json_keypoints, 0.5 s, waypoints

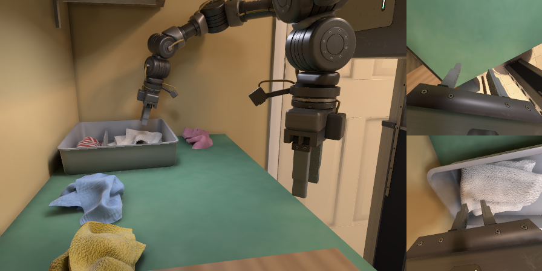R 660 -459 90, 28 -17 -95, -12 97 -21, 29. L 382 265 117, 0 0 -100, -69 -72 0, 59. Base. Camera 617 674 301, -16 -96 -24, -99 16 0
{"right": {"points": [627.0, -438.9, 203.9, 663.2, -483.2, 95.6, 657.5, -435.4, 85.3]}, "left": {"points": [381.6, 264.4, 237.5, 354.3, 236.5, 117.3, 409.1, 293.2, 117.6]}, "base": [0.0, 0.0, 0.000]}

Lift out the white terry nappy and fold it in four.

{"right": {"points": [637.8, -331.9, 242.1, 679.3, -396.9, 145.4, 661.3, -345.1, 121.4]}, "left": {"points": [381.6, 264.5, 237.3, 354.4, 236.6, 117.2, 409.1, 293.3, 117.5]}}
